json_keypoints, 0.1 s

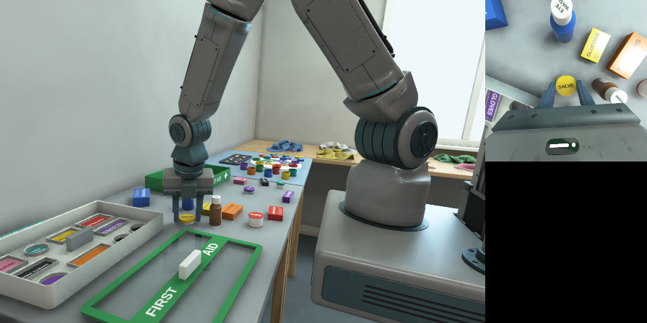R 484 51 823, 13 -20 -97, -84 -55 0, 41. Base. Camera 155 599 1097, 33 -92 -20, -94 -35 6
{"arm": {"points": [469.0, 74.5, 939.5, 509.9, 67.8, 822.8, 458.9, 34.3, 822.8]}, "base": [0.0, 0.0, 0.000]}

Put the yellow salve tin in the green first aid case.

{"arm": {"points": [468.7, 73.7, 947.4, 508.8, 66.5, 830.7, 459.3, 34.1, 830.7]}}
